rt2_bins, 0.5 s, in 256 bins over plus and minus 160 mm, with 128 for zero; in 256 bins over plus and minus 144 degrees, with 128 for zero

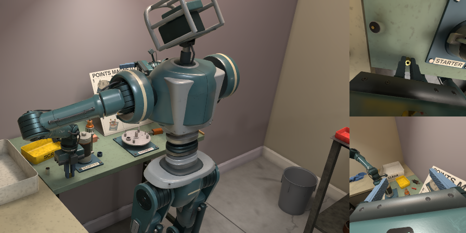R 527 -99 1145, 27 96 -7, 96 -27 6, 110. L 315 302 835, 0 -1 -100, -2 -100 1, 12. Base. Camera -1000 974 1891, 65 -61 -46, -64 -76 11

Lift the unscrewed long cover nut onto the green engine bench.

0 128 128 128 128 128 128 0 128 128 127 128 128 128 191 128 128 128
